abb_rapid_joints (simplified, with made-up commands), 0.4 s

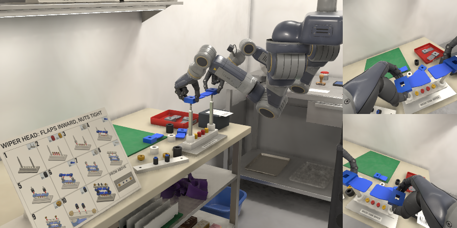R joints 53 55 -65 107 51 -78 44, 521 -154 1110, 1 39 -92, 100 -1 0, 38, tips 15 19 124, 23 72 126, 7 72 126, -10 42 56, -22 42 51. L joints -58 53 60 104 -23 -92 -7, 524 35 1111, 0 -37 -93, -100 -2 0, 39, tips 14 -16 125, 23 -69 125, 6 -70 126, -10 -43 56, -22 -42 51. Torso joints 698. Base. Camera -304 1421 1509, 53 -80 -28, -83 -55 0
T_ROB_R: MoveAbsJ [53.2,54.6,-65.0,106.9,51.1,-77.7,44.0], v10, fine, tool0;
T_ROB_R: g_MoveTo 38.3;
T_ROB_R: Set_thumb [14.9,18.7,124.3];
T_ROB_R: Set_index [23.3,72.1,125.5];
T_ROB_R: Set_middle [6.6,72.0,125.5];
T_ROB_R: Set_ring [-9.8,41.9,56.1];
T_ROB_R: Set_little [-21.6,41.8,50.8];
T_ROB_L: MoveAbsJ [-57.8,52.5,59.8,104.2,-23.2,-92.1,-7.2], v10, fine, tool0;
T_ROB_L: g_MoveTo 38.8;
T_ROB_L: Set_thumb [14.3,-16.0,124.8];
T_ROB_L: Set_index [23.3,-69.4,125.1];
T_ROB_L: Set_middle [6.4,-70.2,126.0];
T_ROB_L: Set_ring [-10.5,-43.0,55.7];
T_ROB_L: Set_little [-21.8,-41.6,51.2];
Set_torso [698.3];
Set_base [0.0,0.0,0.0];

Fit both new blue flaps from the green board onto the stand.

T_ROB_R: MoveAbsJ [53.9,52.6,-65.7,106.6,50.1,-76.0,43.4], v30, fine, tool0;
T_ROB_R: g_MoveTo 23.5;
T_ROB_R: Set_thumb [15.9,33.3,121.8];
T_ROB_R: Set_index [22.9,65.6,124.3];
T_ROB_R: Set_middle [6.1,64.3,123.4];
T_ROB_R: Set_ring [-10.3,41.4,56.7];
T_ROB_R: Set_little [-21.0,41.3,51.1];
T_ROB_L: MoveAbsJ [-58.4,51.2,60.6,103.8,-22.6,-90.3,-6.1], v30, fine, tool0;
T_ROB_L: g_MoveTo 23.8;
T_ROB_L: Set_thumb [15.7,-28.4,123.4];
T_ROB_L: Set_index [23.3,-63.4,124.1];
T_ROB_L: Set_middle [6.1,-65.7,124.7];
T_ROB_L: Set_ring [-10.7,-43.4,55.4];
T_ROB_L: Set_little [-21.4,-41.5,51.2];
Set_base [-0.1,-0.1,0.0];
